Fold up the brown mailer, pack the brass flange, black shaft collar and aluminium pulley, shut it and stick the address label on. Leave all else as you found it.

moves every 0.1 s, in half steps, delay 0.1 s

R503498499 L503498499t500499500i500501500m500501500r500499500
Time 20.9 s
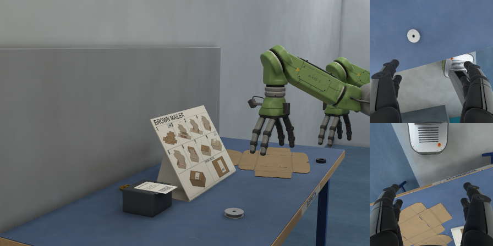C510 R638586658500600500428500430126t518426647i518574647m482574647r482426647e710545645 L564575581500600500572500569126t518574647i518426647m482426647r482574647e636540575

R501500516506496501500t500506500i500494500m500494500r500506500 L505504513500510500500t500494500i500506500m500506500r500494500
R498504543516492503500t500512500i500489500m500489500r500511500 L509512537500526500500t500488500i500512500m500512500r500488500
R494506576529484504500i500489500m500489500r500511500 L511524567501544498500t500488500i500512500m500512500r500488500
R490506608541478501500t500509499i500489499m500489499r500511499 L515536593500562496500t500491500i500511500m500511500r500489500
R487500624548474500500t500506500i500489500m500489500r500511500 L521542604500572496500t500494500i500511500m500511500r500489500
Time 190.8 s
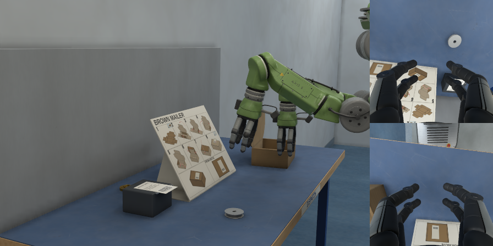C510 R593597661500600500464500407048t519468647i518532647m482532647r482468647e667554664 L541578602477597509464500407059t518538647i518463647m482463647r482537647e622551576

B514567488
B514567488
B513565488
B512563489
B512562489
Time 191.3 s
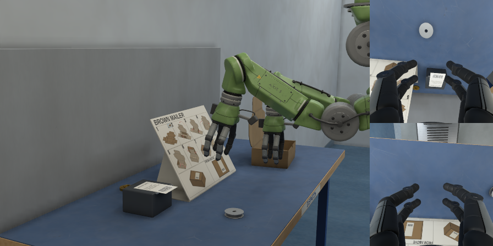C510 R574598633500600500460500408048t519468647i518532647m482532647r482468647e649554632 L520579577478597510459500409059t518538647i518463647m482463647r482537647e600551547

B512561489
B512558489
B511556490
B511554490
B510551491
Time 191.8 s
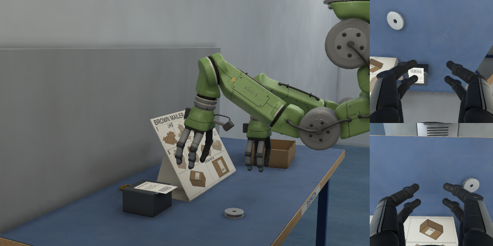C510 R557597609500600500456500410048t519468647i518532647m482532647r482468647e632554605 L501579555478597511456500410059t518538647i518463647m482463647r482537647e579551522

B509547492
B508544492
B508540492
B508537493
B507533494
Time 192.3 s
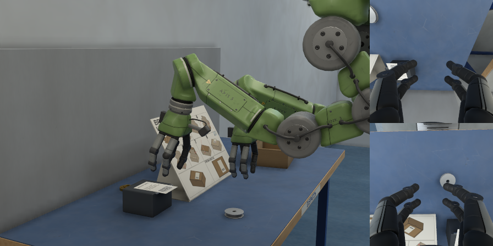C510 R543597591500600500453500412048t519468647i518532647m482532647r482468647e618554585 L485579538479597512453500412059t518538647i518463647m482463647r482537647e562551503

B506530495
B505526496
B504521496
B503517497
B502513498
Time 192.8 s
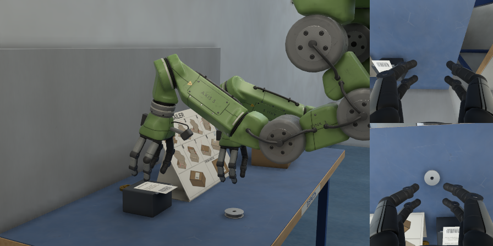C510 R534597580501600500452500413048t519468647i518532647m482532647r482468647e609554573 L475579529479597512451500413059t518538647i518463647m482463647r482537647e552551492

B501508498
hold
hold
R513544506t500499500i500501500m500501500r500499500
R521588507500502500500t500493500i500506500m500507500r500493500
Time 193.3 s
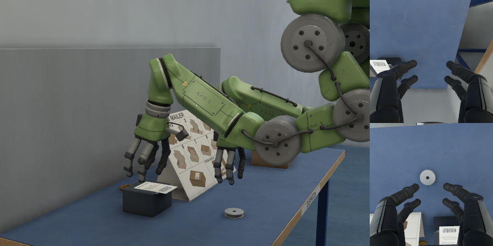C510 R532597578500600500451500413048t519468647i518532647m482532647r482468647e607554569 L473579527479597512451500413059t518538647i518463647m482463647r482537647e549551489

R520592505t500490500i500510500m500510500r500490500
R513576501501502503500
R506562501
R504548500
R504536500
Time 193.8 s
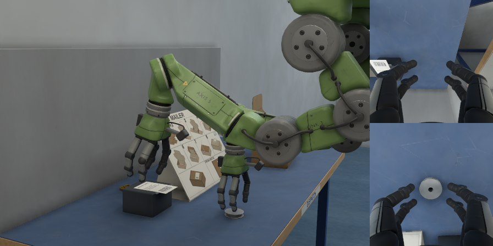C510 R536619579500600500450500414067t519459647i518541647m482541647r482459647e612564569 L473578527479597512451500413059t518538647i518463647m482463647r482537647e549551489

R503526499
R503514499
hold
hold
Rt500503500i500497500m500497500r500503500 Lt500502500i500497500m500497500r500503500
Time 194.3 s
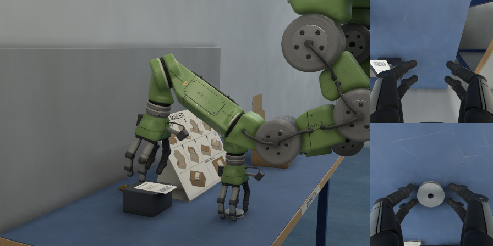C510 R536625579500600500450500414067t519458647i518542647m482542647r482459647e612566569 L473578527479597512451500413059t518538647i518463647m482463647r482537647e549551489

Rt500509500i500492500m500492500r500508500
Rt500512500i500488500m500488500r500512500 Lr500502500
Rt500512500i500488500m500488500r500512500
Rt500510500i500488500m500488500r500511500
Rt500506498i500492498m500492498r500508498
Rt500513496i500482495m500480494r500518495
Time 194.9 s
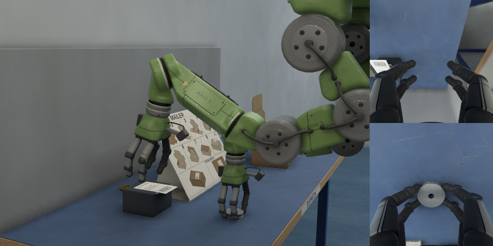C510 R536625579500600500450500414042t519471647i518529647m482531647r482471647e613566569 L473578527479597512451500413063t518539647i518460647m482460647r482540647e549551489

Rt500521492i500472489m500468488r500529489
Rt500521492i500473489m500468487r500529488
Rt499519493i500475490m500470488
Rt499517494i500476491m500472489r500527489
hold
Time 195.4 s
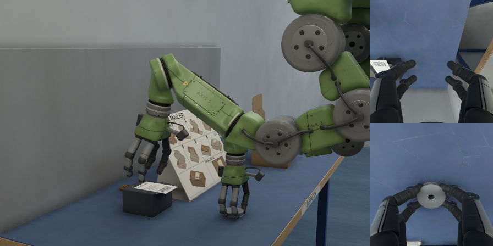C510 R536625579500600500450500414030t519477645i518523645m482526645r482476645e613566569 L473578527479597512451500413063t518539647i518460647m482460647r482540647e549551489

Ri500477491m500473490r500526490
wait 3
R501496498 L500500500500504500500
R501480498 L484508510495522498500
R502462501t499516494i500478492m500474490r500525490 L467518520490540498500
R500450500 L458522525490548498500e447508524
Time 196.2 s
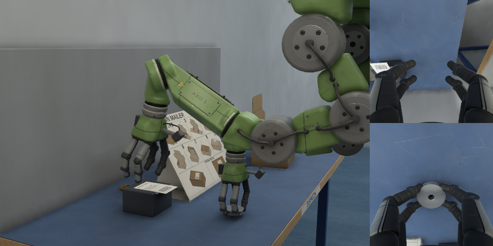C510 R536622579500600500450500414030t519477645i518523645m482526645r482476645e612565569 L471580528481598511441498419063t518539647i518460647m482460647r482540647e547551490

R500440500 L458524525490550498500e444510527
R503426499 L460524526490550498500
R503418499 L462522526493552497500
R503446499 L460522526493552497500
R502482501 L461522524495552498500
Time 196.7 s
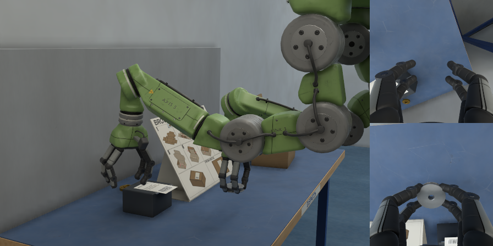C510 R536604579499600500450500414030t519477645i518523645m482526645r482476645e612558569 L459587536491599509410496456063t518539647i518460647m482460647r482540647e532552498

R502498501 L460522526495552498500
L458522525495550498500
L458522525497550497500
L463520523499548497500
L478512514500530500500
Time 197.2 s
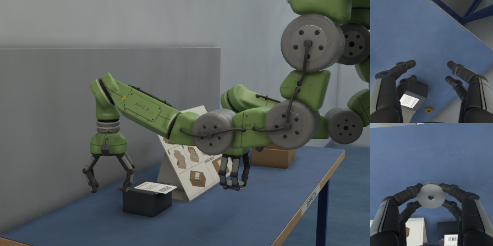C510 R536604579500600500450500414030t519477645i518523645m482526645r482476645e611557569 L448594542500600507400500503063t518539647i518460647m482460647r482540647e517549505

hold
Ri501478492m501473490r501526490
hold
L503498499500500500500 B500501499
B504501491
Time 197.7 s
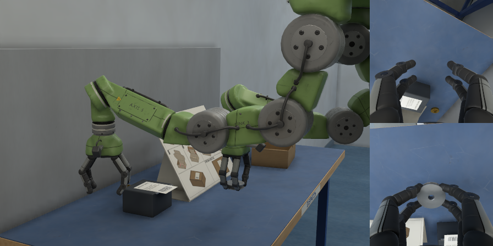C510 R536603579500600500450500414030t519477645i518523645m482526645r482476645e611557569 L446595544500600507401500511063t518539647i518460647m482460647r482540647e514549507

B512502477
B520503461
Ri501478492m501473490r501525490 B526504448
Ri501478492m501473490r501525490 B531504439
Ri501478492m501473490r501525490 B533505433
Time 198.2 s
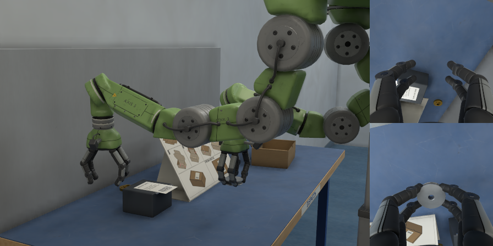C510 R536603591500600500439500421030t519477645i518523645m482526645r482476645e609557571 L442595568502600507403500524063t518539647i518460647m482460647r482540647e505549519

Ri501478492m501473490r501526490 B533505432
Ri501478492m501473490r501526490 B532504436
Ri501478492m501473490r501526490 B528504443
Ri501478492m501473490r501526490 B522503455
Ri502478492m502473490r502526490 B515502470
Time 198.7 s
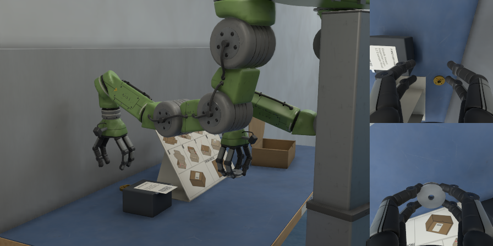C510 R540604612500600500422500438030t519477645i518523645m482526645r482476645e607557575 L443595612503600506412500547063t518539647i518460647m482460647r482540647e493549550

Ri502478492m502473490r502526490 B507501486
Ri502478492m502473490r502526490
Ri502478492m502473490r502526490
Ri502478492m502473490r502526490
Ri502478492m502473489r502526490
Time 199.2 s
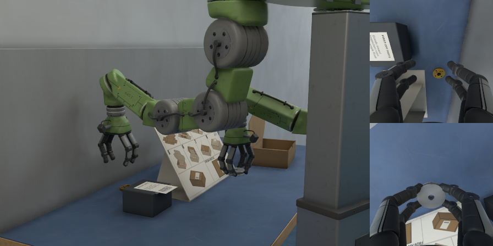C510 R542603615500600500420500441030t519477645i518523645m482526645r482476645e607557576 L445594618503600506413500550063t518539647i518460647m482460647r482540647e492549558

Ri502478492m502473489r502526490
Ri502478492m502473489r502526490
Ri502478492m502473490r502526490
Ri502478492m502473489r502526489
Ri502478492m502473489r502526489
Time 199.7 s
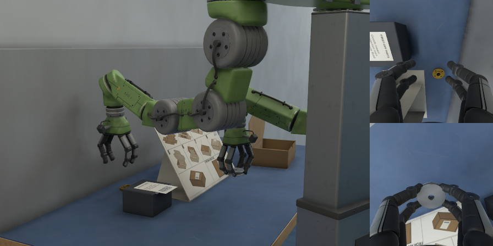C510 R541604616500600500420500441030t519477645i518523645m482526645r482476645e606557576 L444595619503600506413500550063t518539647i518460647m482460647r482540647e492549558

Ri502478492m502473489r502526489e500490500 L503500499e500490500
Ri502478492m502473489r502526490 L504518526503502499500
Rt498516494i502478492m502473489r502526490 L507540556506504496500
Ri502478492m502473489r502526490 L511552569506504496500
Ri502478492m502473489r502526490 L510550566505504498500
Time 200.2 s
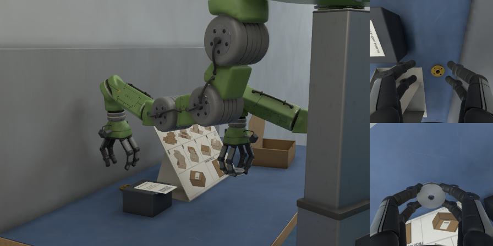C510 R541604615500600500420500441030t519477645i518523645m482526645r482476645e606556576 L445601627506600508414501551063t518539647i518460647m482460647r482540647e491547561

Ri502478492m502473489r502526489 L512548556504504500500
Ri502478492m502472489r502526489 L512548547
Ri502478492m502472489r502526489 L512548541
Ri502477492m502472489r502526490 L511546534500500504500
Ri502477492m502472489r502526490 L509544524498500505500
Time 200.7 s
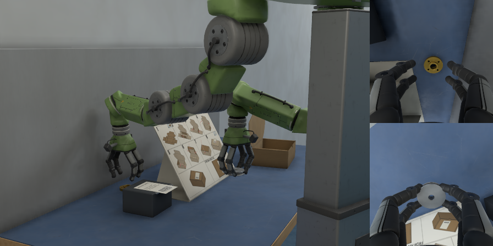C510 R542604615500600500420500441031t519477645i518523645m482526645r482476645e607556576 L448615641507599509415501553063t518539647i518460647m482460647r482540647e488544571

Ri502477492m502472489r502526490 L506540516498500505500
Ri502477492m502472489r502526490 L503536508498500504500
Ri502477492m502472489r502526490 L502530501498500504500
Ri502477492m502472489r502526490 L502516496
Ri502477492m502472489r502526490
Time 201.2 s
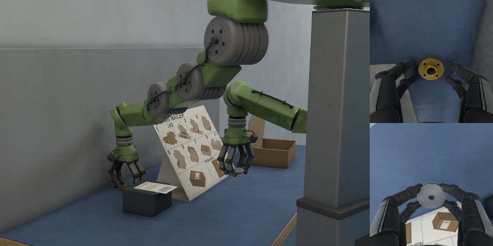C510 R541604616500600500420500441031t519477645i518523645m482526645r482476645e607556576 L449625644504600506416500554063t518539647i518460646m482460647r482540647e487539578

Ri502477492m502472489r502526490
Ri502477492m502472489r502526490
Ri502477492m502472489r502526490 Lt500498500i500502500m500502500r500498500
Ri502478492m502472489r502526490 Lt500493500i500507500m500507500r500493500
Ri502478492m502472489r502526490 Lt500488500i500512500m500512500r500488500
Ri502478492m502472489r502526490 L502500496500500500500t500488500m500512500r500488500
Ri502477492m502472489r502526490 Lt500494500i500512500m500511500r500489500
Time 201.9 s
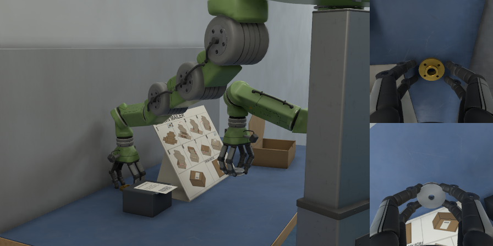C510 R542604616500600500420500441031t519477645i518523645m482526645r482476645e607556576 L449625644503600506416500554054t518533647i518464646m482465647r482534647e487539578

Ri502477492m502472489r502526490 Lt500501500i500505500m500505500r500494500
Ri502478492m502472489r502526490 Lt500495499m500505499r500496499
Ri502478492m502472489r502526490 Lt500485496i500517496m500517495r500484495
Ri502478492m502472489r502526490 Lt500476492i500529490m500528489r500472489
Ri502478492m502472489r502526490 Lt500475490i500534486m500532486r500468486
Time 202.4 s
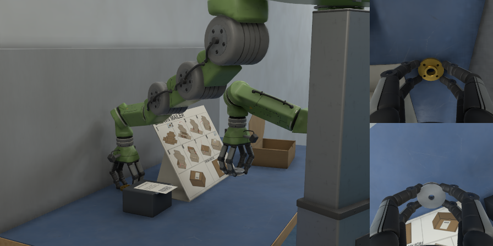C510 R542604616500600500420500441031t519477645i518523645m482526645r482476645e607556576 L449625644504600506416500554042t518528647i518470647m482473646r482525646e487539579

Ri502478492m502472489r502526490 Lm500529488r500473489
Ri502478492m502472489r502526490
Ri502478492m502472489r502526490 Lt499477491i500533487m500529488
Ri502478492m502472489r502526490
Ri502478492m502472489r502526490
Ri502478492m502472489r502526490
Ri502478492m502472489r502526490
Ri502478492m502472489r502526490
Ri502478492m502472489r502526490
Ri502478492m502472489r502526490 L502486495501500498500
Ri502478492m502472489r502526490 L502464490
Ri503478492m502472489r502526490 L500446480503498497500t499482493i500529488r500472487
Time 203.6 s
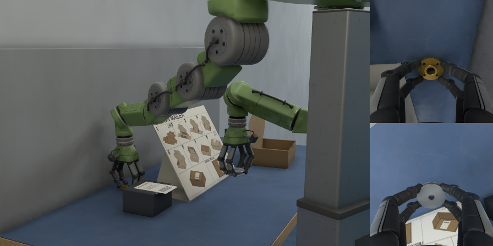C510 R542604616500600500420500441031t519477645i518523645m482526645r482476645e606556576 L449623644504600506416500554034t519523645i518473646m482477646r482523646e487540578

Ri503478492m502472489r502526490 L495428472505496498500i500528489m500527489r500473488
Ri503478492m502472489r502526490 L493422457505492498500
Ri503478492m502472489r502526490 L491420448503488497500t499483494i500527490m500526490r500474489
Ri503478492m502472489r502526490 L494428431501480498500
R501498503i503478492m502472489r502526490 L500438419498472499500m500525490r500475489
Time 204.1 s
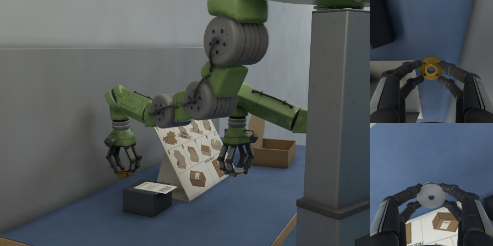C510 R542604615500600500420500441031t519477645i518523645m482526645r482476645e607556576 L447606635505599511413499548034t519523645i518473646m482477646r482523646e490546566

R508494536i503478492m502472489r502526490 L511448404494462499500t499484494i500526491
R516488580i503478492m502472489r503526490 L523456396491452500500m500524490r500476490
R521484604i503478492m503472489r503526490 L539472406491448500500i500525491e544512437
R523482609i503478492m503472489r503526490 L549486421492448499500m500523491r500477490e546516446
R523482609503498499500i503478492m503472489r503526490 L558494434493450497500
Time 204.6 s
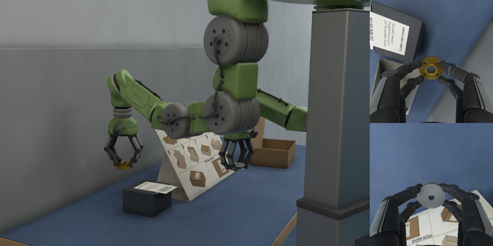C510 R544602630500600499420499441031t519477645i518523645m482526645r482476645e601555581 L451594610500600508401499512034t519523645i518473646m482477646r482523646e500551548

R520484606i503478492m503472489r503526490 L565498444495448498500
R513488572t499516495i503478492m503472489r503526490 L573498452495446498500t499485495i500524492m500522491r500477491
R508492526i503478492m503472489r503526490 L578498459493446497500
Ri503478492m503472489r503526490 L589496468494446495500
Ri503478492m503473489r503525490 L596496478495446496500r500478491e541492464
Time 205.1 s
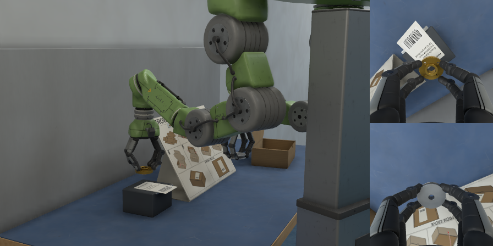C510 R548599652500600499420500440031t519476645i518523645m482526645r482476645e594554592 L469594596498600503407499464034t519523646i518473646m482477646r482523646e515552534

Rt499515495i503479493m503473490r503525491 L568498487495462496500t499486495i500523492m500521492e523500479
R500500500i503480493m503474490r503524491 L526498496497484497500i500522492m500520492r500479492
Rt499514495i503480493m503475490r503523491 L504498502
Ri503481493m503475490r503523491
Ri503481493m503475490r503523491 Lt499487496i500521493m500519493r500480493
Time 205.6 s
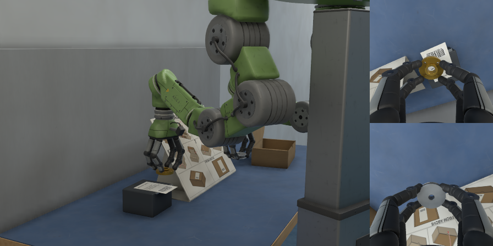C510 R548599651500600500420500440031t519476645i518523645m482526645r482476645e594554592 L483593593500600500420500440034t519523646i518473646m482477646r482523646e521551528

Ri503481493m503475490r503523491
Ri503480493m503475490r503523491
R502496496i503480493m503475490r503523491 Li500520493r500481492
Ri503480493m503475490r503523491 Lt499488496i500519494m500518494r500482493
Ri503480493m503475490r503523491 Lm500517494
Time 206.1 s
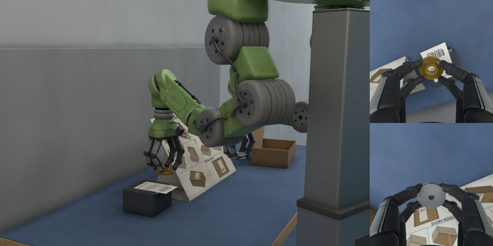C510 R548598651500600500420500440031t519476645i518523645m482526645r482476645e594554592 L483593592500600500420500440034t519523646i518473646m482477646r482523646e521551528

Ri503480493m503475490r503523491 Lt499489496i500518494m500516494r500483494
Ri503480493m503475490r503523491
Ri503480493m503475490r503523491 L517498497
Ri503480493m503475490r503523491 L553500494
Ri503480493m503475490r503523491 L581504491
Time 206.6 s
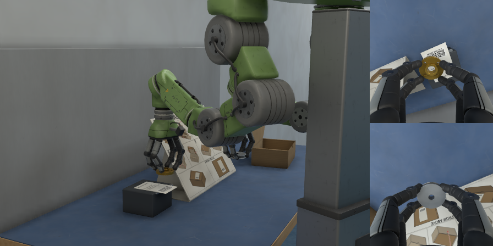C510 R548598651500600500420500440031t519476645i518523645m482526645r482476645e594554592 L484594593500600500420500440034t519523646i518473646m482477646r482523646e521551528

Ri503480493m503475490r503523491 L585508492
R503498499i503480493m503475490r503523491 L578514498
Ri503480493m503475490r503523491 L568520509
Ri503480493m503475490r503523491 L563530516
Ri503480493m503475490r503523491 L560546518
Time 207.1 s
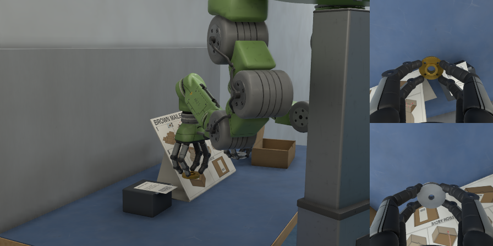C510 R548598651500600500420500440031t519476645i518523645m482526645r482476645e594554592 L505597592500600500420500440034t519523646i518473646m482477646r482523646e526552520

Ri503480493m503475490r503523491 L555556519
Ri503480493m503475490r503523491 L547560517
Ri503480493m503475490r503523491 L535558514
Ri503480493m503475490r503523491 L519548506
Ri503480493m503475490r503523491 L508538501
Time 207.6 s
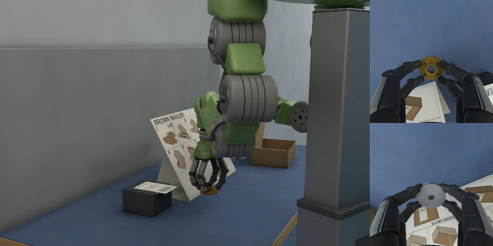C510 R548598651500600500420500440031t519476645i518523645m482526645r482476645e594554592 L518612597500600499420499440034t519523646i518473646m482477646r482523646e527557521

Ri503480493m503475490r503523491 L503534499
Ri503480493m503475490r503523491 L501528498
Ri503480493m503475490r503523491 L502524496
Ri503480493m503475490r503523491 L501518498
Ri503480493m503475490r503523491
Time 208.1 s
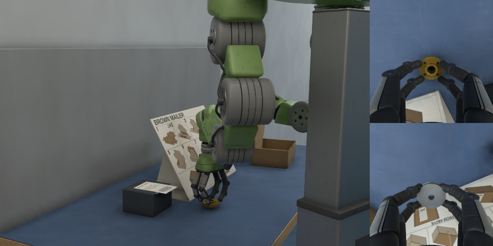C510 R548598651500600500420500440031t519476645i518523645m482526645r482476645e594554592 L519622598500600500420500440034t519523646i518473646m482477646r482523646e527561521

Ri503480493m503475490r503523491 L501498498
Ri503480493m503475490r503523491
Ri503480494m503475490r503523491
Ri503481494m503475490r503523491
Ri503480493m503475490r503523491
Ri503480493m503475490r503523491 L498500499
Ri503481493m503475490r503523491
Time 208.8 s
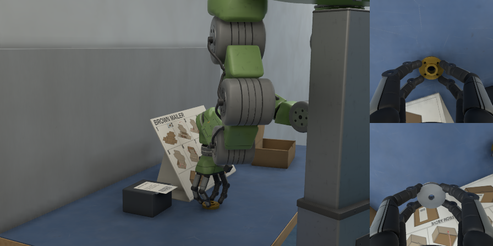C510 R548598651500600500420500440031t519476645i518523645m482526645r482476645e594554592 L519623598500600500420500440034t519523646i518473646m482477646r482523646e527561521

Ri503481493m503475490r503523491
Ri503481493m503475490r503523491
Ri503481493m503475490r503523491
Ri503481493m503475490r503523491
Ri503481493m503475490r503523491 Lt499493497i500513496m500511496r500488496
Ri503481493m503475490r503523491 Lt499503499i500502499m500499499r500501499
Ri503481493m503475490r503523491 Lt499511501i500492501m500489501r500511501
Ri503481494m503475490r503523491 Lt499513501i500490501m500486501r500514501
Ri504481494m503475490r503523491 L501500498i500489501r500513501
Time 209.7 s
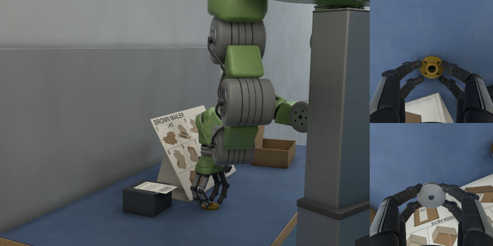C510 R548598651500600500420500440031t519476645i518523645m482526645r482476645e594554592 L519623598500600500420500440042t519529646i518471646m482473646r482527646e527561521

Ri504481493m503475490r503523491 Li500495500r500507500
Ri504481493m503475490r503523491 Lr500502500
Ri504481493m503475490r503523491
Ri504481494m503475490r503523492
Ri504481494m503475490r504523492
Ri504481494m503475490r504523492
Ri504481493m504475490r504523491
Ri504481493m504475490r504523491
Ri504481494m504475491r504523492
Ri504481494m504475490r504523492 L501508498
Ri504481494m504475490r504523491 L503518499
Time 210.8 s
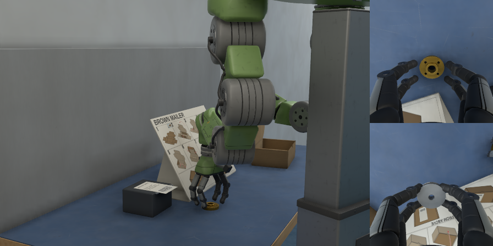C510 R548598651500600500420500440031t519476645i518523645m482526645r482476645e594554592 L519623598500600500420500440057t518537646i518464647m482464646r482536647e527561521

Ri504481494m504475490r504523492 L501514498
Ri504481494m504475491r504523492 L501504498
Ri504481494m504475491r504523492
Rt498514495i504481494m504475490r504523492
Ri504481494m504475490r504523492 Lt500498500i500501500m500502500r500498500
Ri504481494m504475491r504523492 L502504496t500493500i500507500m500507500r500493500
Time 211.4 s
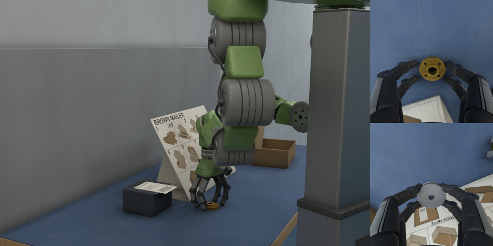C510 R548598651500600500420500440031t519476645i518523645m482526645r482476645e594554592 L519625598500600500420500440057t518537646i518464646m482464646r482537646e527562521

Ri504481494m504475490r504523492 L502502495t500488500i500512500m500512500r500488500
Rt499515495i504481493m504475490r504523491 Lt500492500m500511500
Ri504481493m504474490r504523491 Lt500500499i500501500m500501500r500499500
Ri504481493m504474490r504523491 Lt500496498i500507498m500503498r500499499
Ri504481494m504474490r504523492 Lt500491497i500513496m500509497r500494498
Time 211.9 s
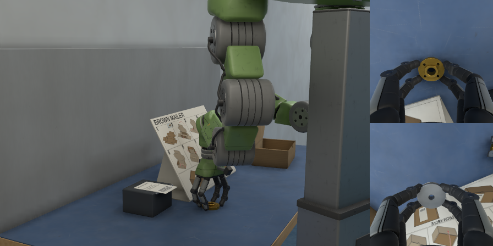C510 R548598651500600500420500440031t519476645i518523645m482526645r482476645e594554592 L519625598500600500420500440046t518531647i518469647m482472647r482528646e527562521

Ri504481494m504474490r504523492 Lt500490498m500511497r500492498
Ri504481494m504475490r504523492 Lt500488498i500515497m500512498r500490498
Ri504481494m504475490r504523492
Ri504481494m504475490r504523492
Ri504481494m504475490r504523492 L502488496
Ri504481494m504475491r504523492 L501470498
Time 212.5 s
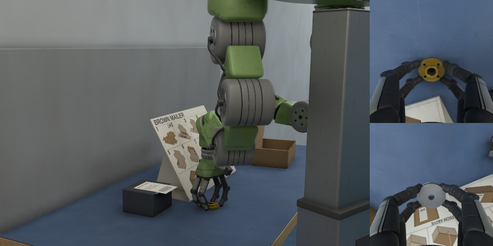C510 R548598651500600500420500440031t519476645i518523645m482526645r482476645e594554592 L519625598500600500420500440043t519530646i518471646m482474646r482527646e527562521

Ri504481494m504475491r504523492 L499452502
Ri504481494m504475490r504523492 L500444500
Ri504481494m504475490r504523492 L496434505
Ri504481494m504475490r504523492 L490426513
Ri504481494m504475491r504523492 L485416519
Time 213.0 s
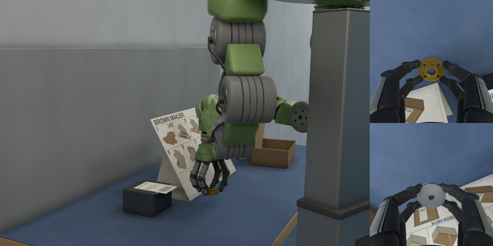C510 R548598651500600500420500440031t519476645i518523645m482526645r482476645e594554592 L518611599500600500420500440043t519530646i518471646m482474646r482526646e527557522

Ri504481494m504475491r504523492 L483410523e493470539
Ri504481494m504475491r504523492 L488436517e495484531
Ri504481494m504475490r504523492 L495474506
Rt499514495i504481494m504475490r504523492
Ri504481494m504475490r504523492
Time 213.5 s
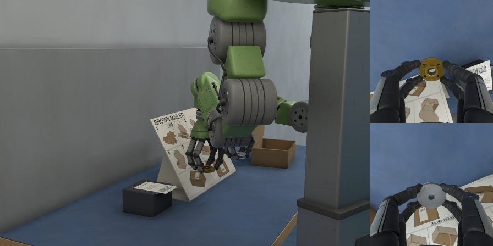C510 R548598652500600500420500440031t519476645i518523645m482526645r482476645e594554592 L515596603500600500420500440043t519530646i518471646m482474646r482526646e526552528

Ri504481494m504475491r504523492
Rt499515495i504481494m504475490r504523492 B500498501
Ri504481494m504475490r504523492 L501498498 B500495502
Ri504481494m504475490r504523492 B500490503
Ri504481493m504475490r504523491 B499485504
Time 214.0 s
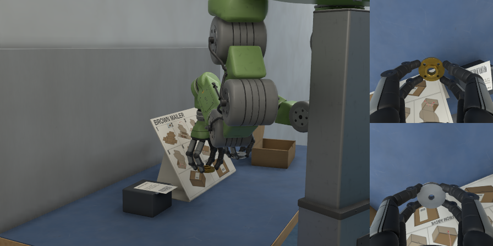C510 R548598652500600501420501440031t519476645i518523645m482526645r482476645e595554593 L516596603500600500420500439043t519530646i518471646m482474646r482526646e527552529

R504498500499500502500i504481494m504475491r504523492 B499481506
R506498501i504481494m504475491r504523492 B499477508
Ri504481494m504475490r504523492 B499472510
Ri504481494m504475490r504523492 B499468511
Ri504481494m504475491r504523492 B499465512
